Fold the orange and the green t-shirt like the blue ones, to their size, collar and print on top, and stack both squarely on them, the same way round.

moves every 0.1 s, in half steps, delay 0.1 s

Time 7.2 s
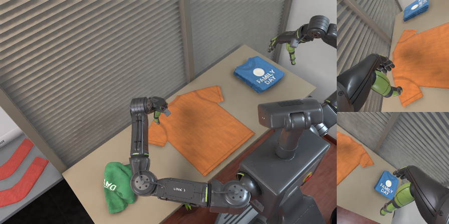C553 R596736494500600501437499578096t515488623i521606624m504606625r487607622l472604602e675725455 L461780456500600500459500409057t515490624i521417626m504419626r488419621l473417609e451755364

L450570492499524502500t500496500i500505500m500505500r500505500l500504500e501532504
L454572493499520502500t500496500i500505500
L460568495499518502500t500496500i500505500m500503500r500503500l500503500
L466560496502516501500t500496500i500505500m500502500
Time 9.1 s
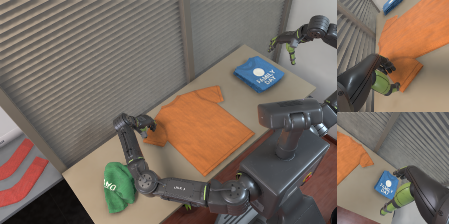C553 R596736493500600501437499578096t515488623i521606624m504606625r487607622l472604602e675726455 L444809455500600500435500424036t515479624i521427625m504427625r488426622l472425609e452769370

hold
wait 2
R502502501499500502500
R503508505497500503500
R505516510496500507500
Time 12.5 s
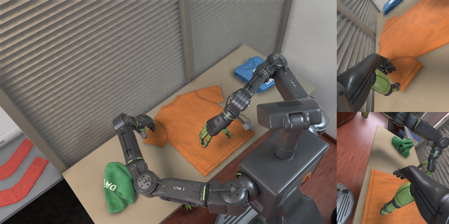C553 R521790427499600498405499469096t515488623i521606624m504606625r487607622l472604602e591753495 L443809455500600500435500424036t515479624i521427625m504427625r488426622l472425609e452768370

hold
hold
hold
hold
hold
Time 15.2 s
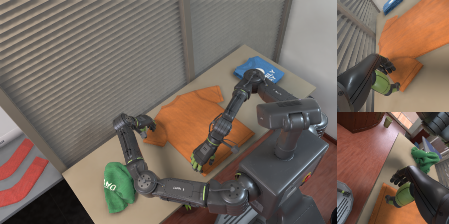C553 R507809407500600500417501444039t515520624i521574626m504575625r488574622l473576609e568764484 L443809455500600500435500424036t515479624i521427625m504427625r488426622l472425609e452768370

hold
hold
R502502501 L502502499
R502506501 L502506499
R502512499 L502512499
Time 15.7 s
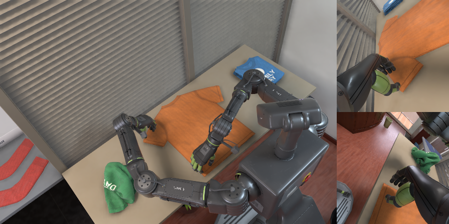C553 R507810407500600500417500444036t515521624i521572626m504573625r488573622l473575609e568764484 L443809455500600500435500424036t515479624i521427625m504427625r488426622l472425609e452768370

R504516499 L502516499
R504518499 L504518499
R502516501 L504516501
R502514501 L502512501
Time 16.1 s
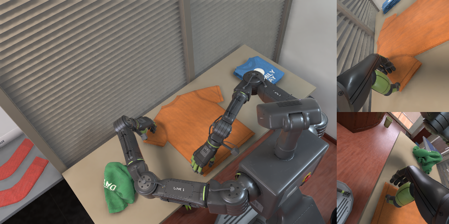C553 R507814407500600500417500444036t515521624i521572626m504573625r488573622l473575609e568767484 L443813455500600500435500424036t515479624i521427625m504427625r488426622l472425609e452770370

R502510501 L502508499
hold
hold
L504498501
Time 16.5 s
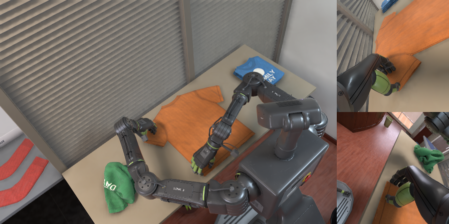C553 R507816407500600500417500444036t515521624i521572626m504573625r488573622l473575609e568768484 L443815455500600500435500424036t515479624i521427625m504427625r488426622l472425609e453771370

hold
hold
R504502499 L502500499
R504504499 L502502499
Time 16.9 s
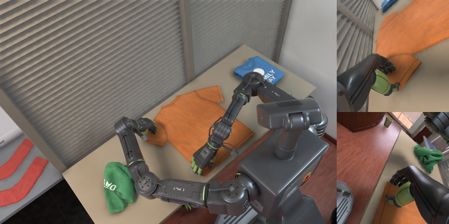C553 R507816407500600500417500444036t515521624i521572626m504573625r488573622l473575609e568768484 L443816455500600500435500424036t515479624i521427625m504427625r488426622l472425609e453772370

R502504499 L502504499
R502504501 L502504499
R502506499 L502504499
L502504501
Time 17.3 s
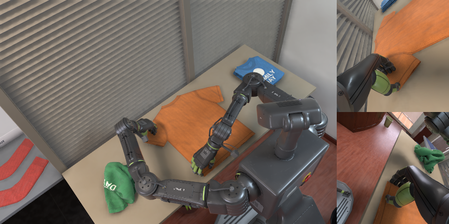C553 R507817407500600500417500444037t515521624i521572626m504573625r488573622l473575609e568769484 L443817455500600500435500424036t515479624i521427625m504427625r488426622l472425609e453772370

L502504501
L502504501
R504504501 L502506499
Ri500499500r500497500l500497500 Lr500504500l500504500
Rt501506499i500496499m500498499r500493500l500494500 Lt501493499i500502500m500501500r500505500l500505500
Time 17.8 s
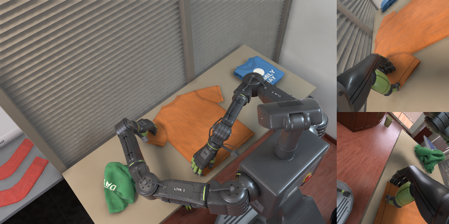C553 R507817407500600500417501444036t514521624i521572626m504573625r488573622l473575609e568769484 L443817455500600500435500424037t515479624i521428625m504427625r488427622l472425609e453773370

Rt501511498i500493499m500496499l500494500 Lt501486497i500506499m500503499
R502504501t502515497i500492498m500496499 Lt502481495i500509498m500505499
Rt502516496i500493498m500496499l500498500 Lt502482495i500511498m500506499r500502500l500502500
Rt502516496i500493498m500495499r500498500l500497500 Lt501488496i500510498m500505499r500503500l500502500
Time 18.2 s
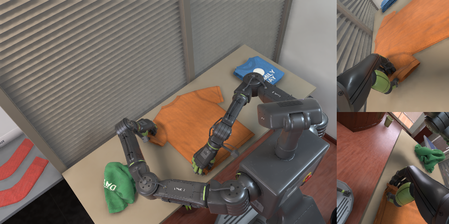C553 R507817407501600500417501444024t515528623i521565624m504569624r488566622l473569609e568769484 L444818455500600500435500424021t516466621i521431624m504430624r488431622l472430609e453773370

R502502499t501508498r500497500 L501504496t500494499m500504500r500504500l500504500
R502502499t500501500i500498500r500497500l500497500 L501504496t500501501i500503500r500504500l500504500
Rt499496502i500500501m500498501r500497500l500497500 Lt499506503i500500501r500503500l500504500
R504504501t499494503i500502502m500499501r500497500 L501506498t499508503i500499501m500501501r500503500l500503500
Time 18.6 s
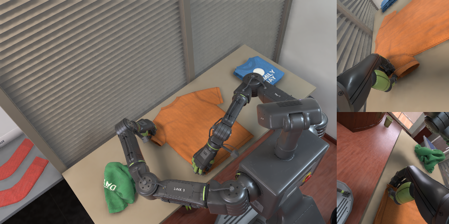C553 R507818407500600500417500444007t517540620i521559623m504565623r488563622l473565609e568769484 L444818455500600501435501424005t517457619i521439623m504435624r488436622l472434609e453773370

Rt499493503m500500501l500498500 Lt499507503i500498501r500503500l500503500
R504506501m500500501r500497500l500497500 Lt499506502m500500501
R504506501m500499501 Lt500505502i500497501
Rt499493502i500503501m500500501r499500500l500501500 Lt500505502r500499500l500499500
Ri500503501m500501501r500502500 Lt500506502i500496502m500498501r500498500l500498500
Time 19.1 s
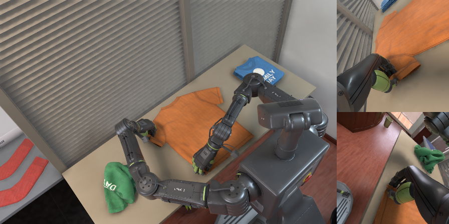C553 R506817407500600500417500444010t516537622i521560624m504564625r487559622l472561609e568770484 L444818455500600501435501424013t515465623i521438624m504436624r488439622l472437609e453773370

R504504501t499497501i500501500r500499500l500499500 Lt500501501i500498501m500499501r499500500l501500500
Rt500499501i501500500m500500501l500498500 L501506496t500496499i500501500m500501500l500501500
Rm500499500 Lt500493499i500502500m500502500r500502500
Rt500500501i500499500 Lt501492498m500503500l500501500
Rt500506498i499496499m500498499 Lt501489496i500506498m500504499l500501500
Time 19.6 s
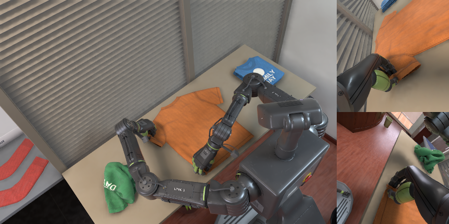C553 R506817407500600500417500444010t516537622i522560624m504564625r487559622l472561609e568769484 L444818455500600501435501424009t516461622i521439624m505436624r487439622l472437609e453773370

Rt501512496i499492498m500496499 Lt501489496i500507498m500505499r500502500l500502500
Rt502517493i499490497m500494498r500499500l500499500 Lt501490496i500508498
Rt502516493i500490496 Lt501488495i500509498m500504499
Rt502518492i500489496m500495498r500499500l500498500 L501506496t502485492i499511496m500505498r500501500l500501500
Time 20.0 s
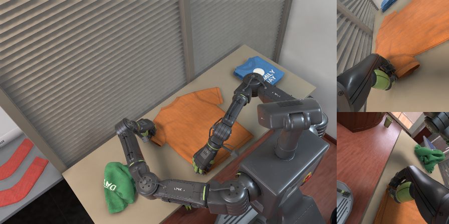C553 R507818407500600500417500444002t516542621i521557624m504561624r487558622l472560609e568769484 L444818455500600501435501424000t516455621i521440624m505440624r488441622l472439609e453773370

R504504501r500499500 Lt502484492i499512495r500502500l500502500
Rt502519492i499488496m500495499r500498500 Lt502484492i499513495
Rl500499500 Lm500504499
Rt502519491i499486495m501495498r500498500l500498500 Lt502484492
Rt503520491m501494498r500498500l500498500
Lr500501500l500501500
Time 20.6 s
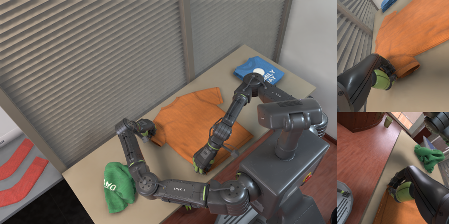C553 R507817407500600500417500444000t516543621i521557625m504558624r488555622l472557609e568769484 L444818455500600501435501424000t516454620i521440624m504443624r488443622l472441609e453773370

hold
Rt502521490i498485495m500494498r500499500l500499500 Lt502483492
hold
Rr500499500l500499500 Li500514495m500504498
R502506501t503522490i499484494m500494498r500498500l501498500
Rt503523489m500494497 Li499515495m500505498
hold
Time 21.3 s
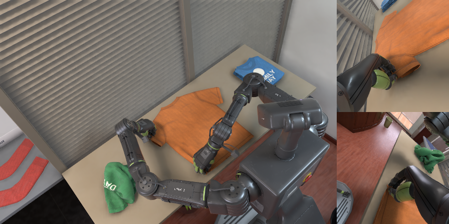C553 R507817407500600500417500444000t515543622i520557625m504557624r487553622l472555609e568769484 L443818455500600501435501424000t516453620i521440624m504443624r488444621l472442609e453773370

Rm501494497 Ll500501500
Lr500501500
Ri500484493 Li500515495
L502504499498502501500
R502504501 L503498497497502503500t502482492
R504502501500500500500 L505490497497502503500t502482491
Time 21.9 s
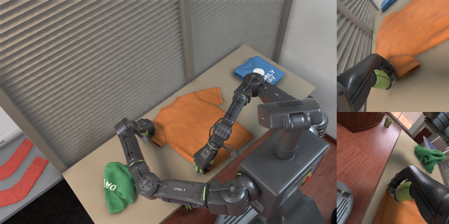C553 R507817407500600500417500444000t515542622i520557625m505556624r487552622l473554609e568769484 L444818455500600501435501424000t516454621i521440625m504444623r488445622l472443609e453773370

R504496501499500502500 L505480497496500505500i499516494m501505498r500501500l500501500
R506490502499500504500 L508468502495500505500t502482491
R506484502496500505500 L511462505494500507500i498516494
R508480502496500505500 L516456511494500507500
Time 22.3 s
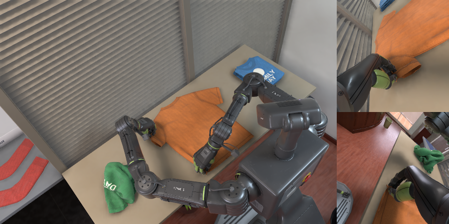C553 R507817407499600499417498444000t515543622i520557625m505556624r487552622l473554609e569769485 L444814455497600497434496425000t517453621i523440625m504443624r488446621l472444609e453771371

R509478505496500505500 L518454511494500507500
R509478505496500505500 L521456514494500507500
R511480505495500505500 L524458517493500509500
R512482508495500505500 L527460520493500509500
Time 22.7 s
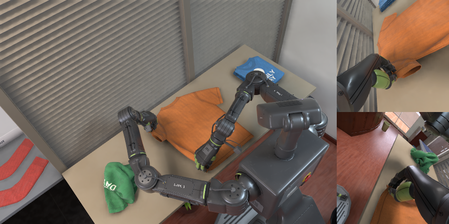C553 R508812408495600496418494444000t515543622i520557625m505556624r487552622l473554609e572769487 L447805457492599493435490425000t516453621i521440625m504443624r488446621l472444609e453765374

R514482510496500505500 L529460521496500507500
R514482508496500505500 L533464524496500507500
R514484508496500505500 L534468526494500507500e515472535
R516486509495500505500 L538472527493502509500e517468536
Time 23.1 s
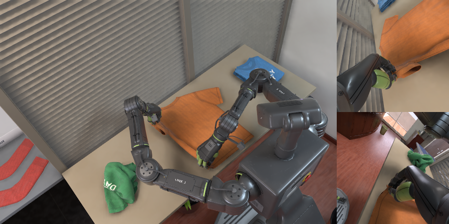C553 R510809409492599493418489444000t515543622i520557625m505556624r487552622l473554609e577769489 L451798461487599490436484425000t516453621i521440625m504443624r488446621l472444609e455760380

R516488511495500505500 L540474528493500509500e519478537
R518490511496500505500 L541478530494500507500e522484540
R518490511496500507500 L541482532494500507500e525482545
R517490513496500507500 L541486530494500507500
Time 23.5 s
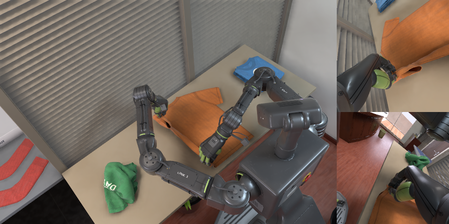C553 R513806412487599490418484445000t515543622i520557625m505556624r487552622l473554609e582769492 L460792468481597484437476427000t516453621i521440625m504443624r488446621l472444609e459755387

R517492513495500505500 L543488531496500507500
R518496511495500505500 L543496531493500509500
R516500511496500505500 L541502530493500509500
R516502511496500505500 L541506530496500507500
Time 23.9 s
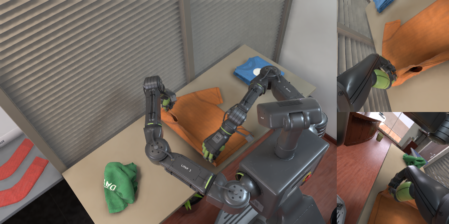C553 R516805414483598486419478445000t515543622i521557625m505556624r487552622l473554609e590771495 L468790475476595480438469428000t516453621i521440625m504443624r488446621l472444609e465752396

R516502511496500505500 L537508529496500507500
R511502505 L526504518496500505500
L511500505
hold
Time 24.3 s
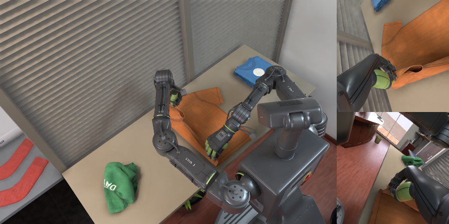C553 R519806417479597484420474446000t515543622i521557625m505556624r487552622l473554609e596773496 L476792481471593476440463429000t516453621i521440625m504443624r488446621l472444609e471751403

hold
R501498498
hold
hold
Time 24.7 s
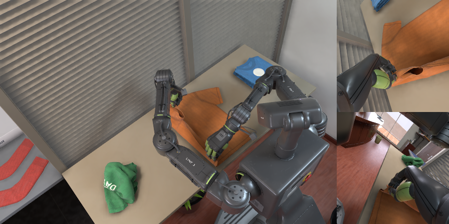C553 R519806416480597484420474446000t515543622i521557625m505556624r487552622l473554609e596773496 L476792481471593476440463429000t516453621i521440625m504443624r488446621l472444609e471751403

L502498499
hold
hold
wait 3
R508502502498500501500 L516506509497500503500
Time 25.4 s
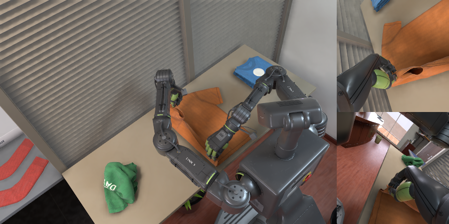C553 R519806417480597484420474446000t515543622i521557625m505556624r487552622l473554609e596773496 L476792481471593476440463429000t516453621i521440625m504443624r488446621l472444609e471751404

R512506508495500505500 L531514521494500507500
R516508511495500505500 L540520528494500507500
R516508511496500505500 L536522527494500507500
R512510508496500505500 L531524523493500509500
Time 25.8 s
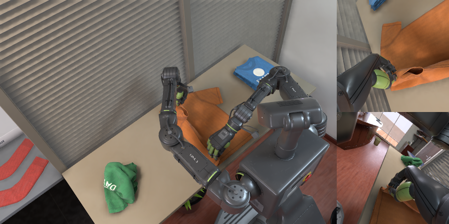C553 R521807419477595481421470446000t515543622i521557625m505556624r487552622l473554609e601775497 L482795485467591473441458431000t516453621i521440625m504443624r488446621l472444609e476752409

R511510505496500505500 L528528518495500509500
R509512505496500505500 L525530515496500507500
R509514505495500505500 L523532515494500507500
R507514504494500507500 L519534514494500507500
